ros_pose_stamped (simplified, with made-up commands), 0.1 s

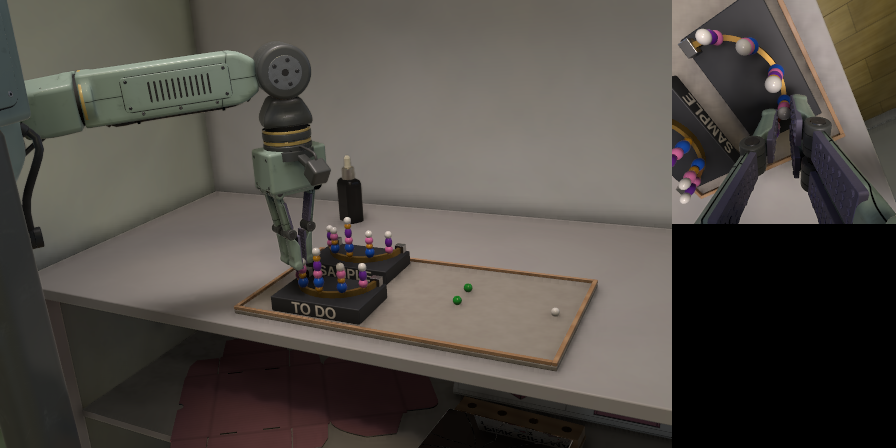R 720 -72 86, 0 0 -100, -75 66 0, 10. Base. Camera -147 -409 431, 90 29 -32, 28 -96 -8
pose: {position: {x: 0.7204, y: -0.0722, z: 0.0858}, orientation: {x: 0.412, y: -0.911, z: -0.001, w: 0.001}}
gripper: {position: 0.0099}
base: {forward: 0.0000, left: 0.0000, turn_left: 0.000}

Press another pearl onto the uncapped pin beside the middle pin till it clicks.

pose: {position: {x: 0.7212, y: -0.0725, z: 0.0868}, orientation: {x: 0.412, y: -0.911, z: 0.000, w: -0.001}}
gripper: {position: 0.0056}
base: {forward: -0.0001, left: 0.0000, turn_left: 0.000}
